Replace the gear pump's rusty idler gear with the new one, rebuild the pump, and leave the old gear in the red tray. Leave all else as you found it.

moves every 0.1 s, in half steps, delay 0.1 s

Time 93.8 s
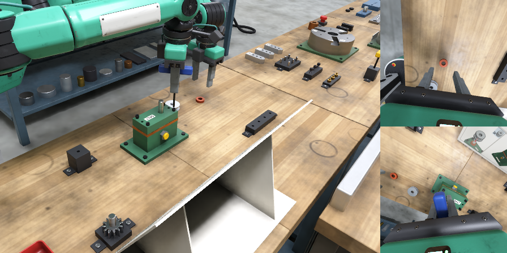C536 R495603437501600499489499401017e415558389 L517627493500600500575500434050e462560568

R497498499502600499500
R497498499500608500500
R496498499500608500500
R496496501500610500500e500490513
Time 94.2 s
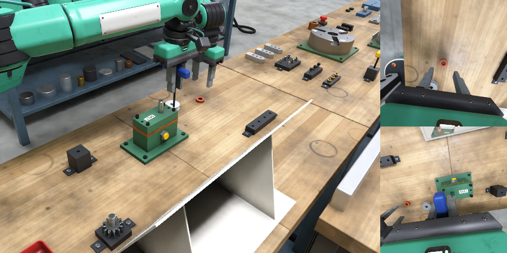C536 R495603437500600500426500433017e415557389 L517627493500600500575500434050e462560568

R497496499500610500500
R497498499499610498500
R497500499499610498500
R496498499502610499500
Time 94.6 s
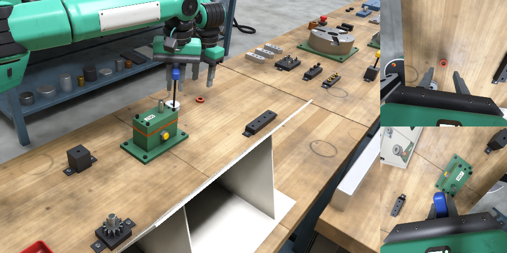C536 R495603437501600499400501508017e415555390 L517627493500600500575500434050e462560568

R496496499502608499500
R497496499500608500500
R497498499500610500500
R497498499500610500500
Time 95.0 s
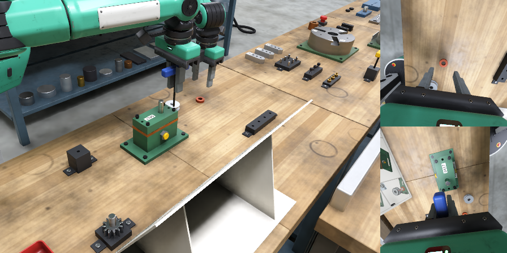C536 R495603437500600500437500577017e414553390 L517627493500600500575500434050e462560567

R496498499500610500500e499488515
R496496499500610500500
R496496499500608500500
R497496497500610500500
